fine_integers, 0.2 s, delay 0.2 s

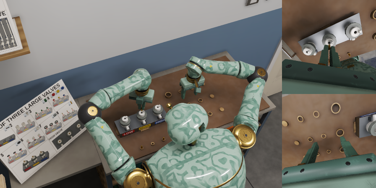R 474 -209 145, 1 1 -100, 3 100 1, 62. L 494 50 155, 0 0 -100, -61 -79 0, 7. Base. Camera -317 419 1348, 58 -26 -78, -40 -91 1
47422,-20890,14532,539,31329,161,6239,49357,5001,15470,29714,-10110,83,660,0,0,0

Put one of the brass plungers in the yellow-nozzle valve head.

47427,-20901,14518,541,31331,163,6239,49344,4901,14348,30221,-10166,268,40,-4,7,-3
